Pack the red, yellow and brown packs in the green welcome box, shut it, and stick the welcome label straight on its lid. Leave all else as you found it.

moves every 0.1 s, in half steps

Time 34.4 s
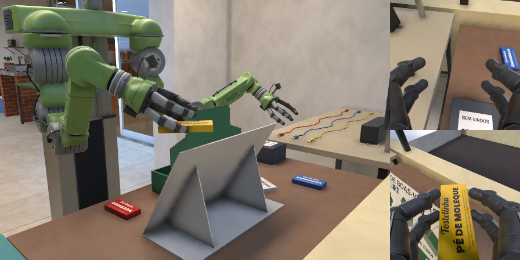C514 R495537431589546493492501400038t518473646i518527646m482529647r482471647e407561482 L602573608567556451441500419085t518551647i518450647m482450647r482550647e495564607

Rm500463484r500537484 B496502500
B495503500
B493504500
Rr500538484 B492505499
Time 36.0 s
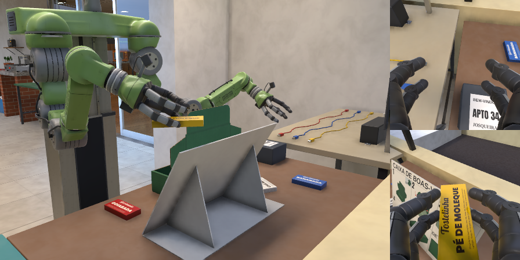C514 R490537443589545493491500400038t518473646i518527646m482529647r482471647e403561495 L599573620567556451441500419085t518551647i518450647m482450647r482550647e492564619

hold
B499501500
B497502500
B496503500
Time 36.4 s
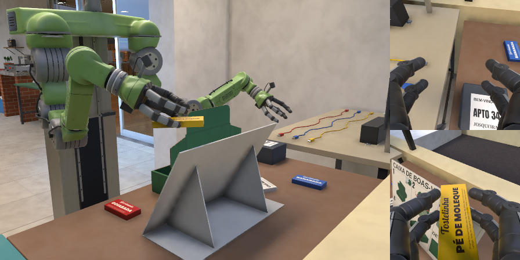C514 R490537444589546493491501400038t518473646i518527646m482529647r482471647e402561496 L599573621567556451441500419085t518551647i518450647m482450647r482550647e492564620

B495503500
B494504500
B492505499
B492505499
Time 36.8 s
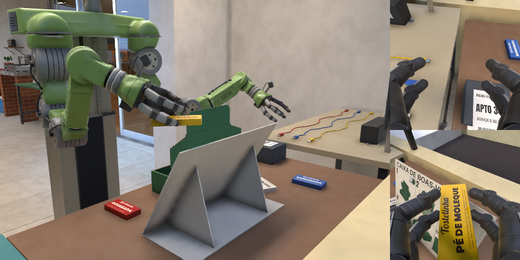C514 R488537447589546492491500400038t518473646i518527646m482529647r482471647e402561499 L598573624567556451441500420085t518551647i518450647m482450647r482550647e491564623

B492505499
B491506500
B491506499
B491505499
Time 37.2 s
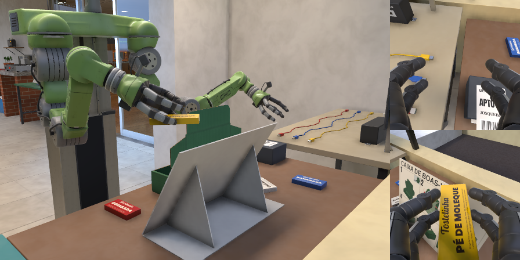C514 R487537451589545492491500400038t518473646i518527646m482529647r482471647e400561503 L597573628566556450440500420085t518551647i518450647m482450647r482550647e490564627

B492505499
B493505500
B494504500
B494503500
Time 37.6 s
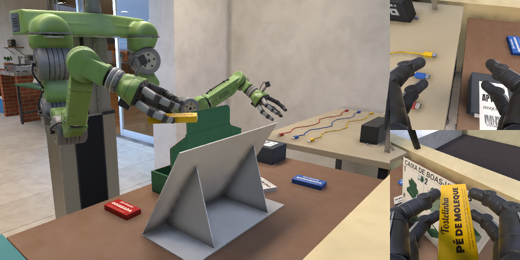C514 R486537455589546492491500400038t518473646i518527646m482529647r482471647e399561506 L596573631566556450440500420085t518551647i518450647m482450647r482550647e489564630

B496503499
B497502499
hold
hold
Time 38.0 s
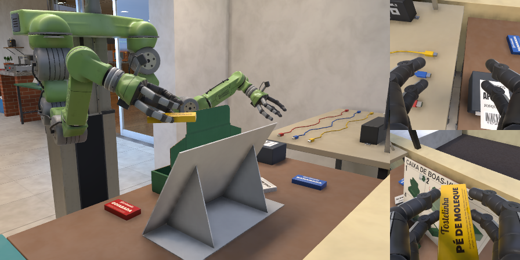C514 R485537456589545492491500400038t518473646i518527646m482529647r482471647e398561508 L595573632566556450440500420085t518551647i518450647m482450647r482550647e488564631

B499501500
B497502500
B496503500
B495504500
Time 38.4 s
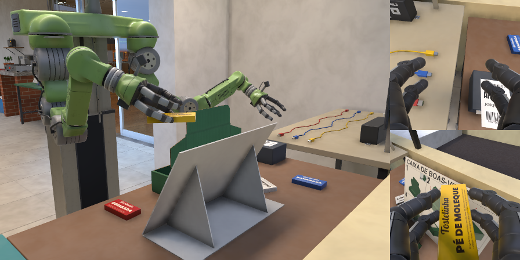C514 R485537457589545492491500400038t518473646i518527646m482529647r482471647e398561509 L595573633566556450440500420085t518551647i518450647m482450647r482550647e488564633

B493504500
B492505499
B492505499
B492505499
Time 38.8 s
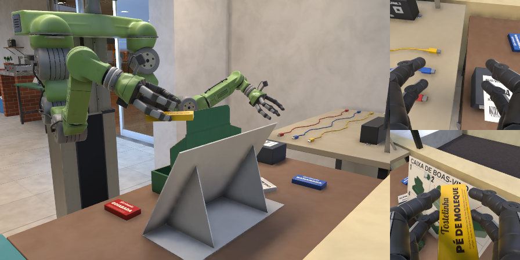C514 R484537461589545492491500400038t518473646i518527646m482529647r482471647e397561513 L594573637566556450440500420085t518551647i518450647m482450647r482550647e487564636

B491505500
B491506499
B491506499
B492505499
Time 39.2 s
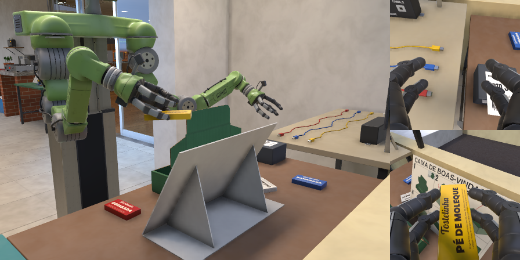C514 R482537465589545492490500400038t518473646i518527646m482529647r482471647e396561517 L593573640566556450440500420085t518551647i518450647m482450647r482550647e486564640

B493504500
B494504500
B495504500
B496503499
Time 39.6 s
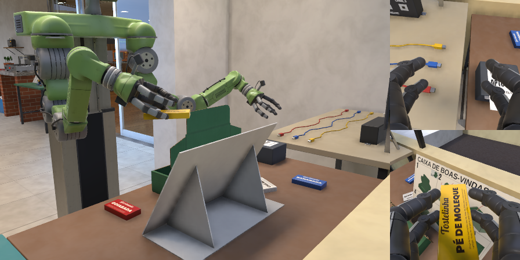C514 R481537468589545492490500400038t518473646i518527646m482529647r482471647e395561520 L592573643566556450440500420085t518551647i518450647m482450647r482550647e485564643

B497502499
hold
hold
B499501500
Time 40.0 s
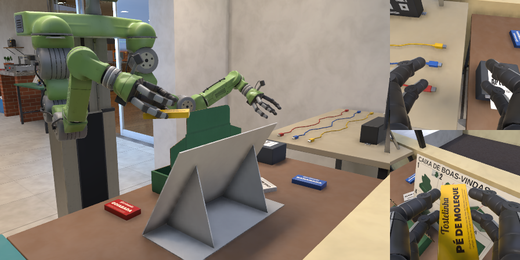C514 R481537468589545491490500400038t518473646i518527646m482529647r482471647e394561521 L592573643566556450440500420085t518551647i518450647m482450647r482550647e485564644

B497502500
B495503500
B494503500
B493504500
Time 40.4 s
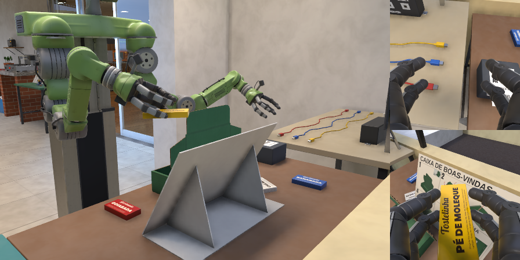C514 R480537471589545491490500400038t518473646i518527646m482529647r482471647e394561523 L591573646566556450440500420085t518551647i518450647m482450647r482550647e484564646

B492505499
B492505499
B492505499
B491506500
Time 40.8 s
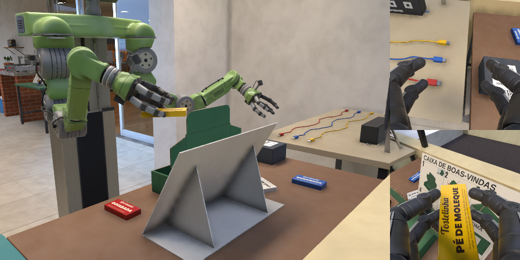C514 R479537474589545491490500401038t518473646i518527646m482529647r482471647e392561527 L590573649566556450440500420085t518551647i518450647m482450647r482550647e483564649

B491506499
B492505499
B492505499
B493505500
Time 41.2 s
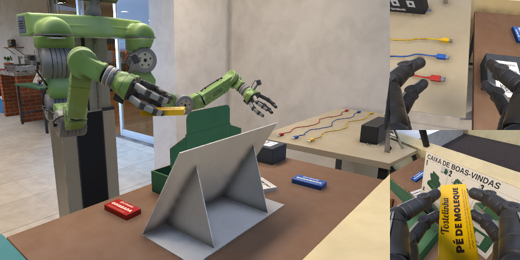C514 R477537478589545491490500401038t518473646i518527646m482529647r482471647e391561531 L589573653566556450439500420085t518551647i518450647m482450647r482550647e482564653

B494504500
B495503500
B496502499
hold
